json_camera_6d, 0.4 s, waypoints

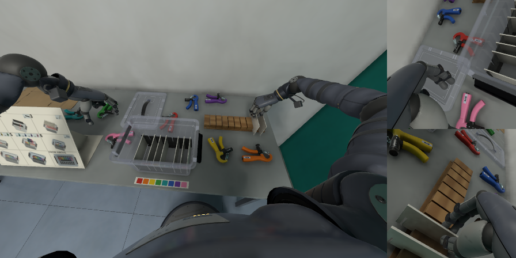R 352 -75 721, 0 59 80, -100 -6 4, 7, tips 15 36 125, 24 58 126, 6 58 126, -10 40 66, -21 39 59. L -351 -48 504, -12 70 71, -61 51 -61, 75, tips 15 -2 124, 24 -92 125, 6 -92 125, -10 -40 66, -21 -39 59. Base. Camera 623, 0 -59 -81
{"right": {"position": [0.352, -0.075, 0.721], "rotation": [-0.075, 0.802, -0.592, -0.997, -0.063, 0.042], "gripper": 0.007, "thumb": [0.015, 0.036, 0.125], "index": [0.024, 0.058, 0.126], "middle": [0.006, 0.058, 0.126], "ring": [-0.010, 0.040, 0.066], "little": [-0.021, 0.039, 0.059]}, "left": {"position": [-0.351, -0.048, 0.504], "rotation": [0.786, 0.502, -0.361, -0.606, 0.513, -0.608], "gripper": 0.075, "thumb": [0.015, -0.002, 0.124], "index": [0.024, -0.092, 0.125], "middle": [0.006, -0.092, 0.125], "ring": [-0.010, -0.040, 0.066], "little": [-0.021, -0.039, 0.059]}, "base": [0.000, 0.000, 0.000]}

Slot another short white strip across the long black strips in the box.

{"right": {"position": [0.352, -0.081, 0.714], "rotation": [-0.076, 0.802, -0.592, -0.997, -0.063, 0.042], "gripper": 0.000, "thumb": [0.015, 0.045, 0.123], "index": [0.023, 0.053, 0.125], "middle": [0.006, 0.053, 0.125], "ring": [-0.010, 0.041, 0.066], "little": [-0.021, 0.039, 0.060]}, "left": {"position": [-0.351, -0.048, 0.504], "rotation": [0.786, 0.502, -0.361, -0.606, 0.513, -0.608], "gripper": 0.075, "thumb": [0.015, -0.002, 0.125], "index": [0.023, -0.091, 0.126], "middle": [0.006, -0.092, 0.125], "ring": [-0.010, -0.040, 0.066], "little": [-0.021, -0.039, 0.060]}, "base": [0.000, 0.000, 0.000]}
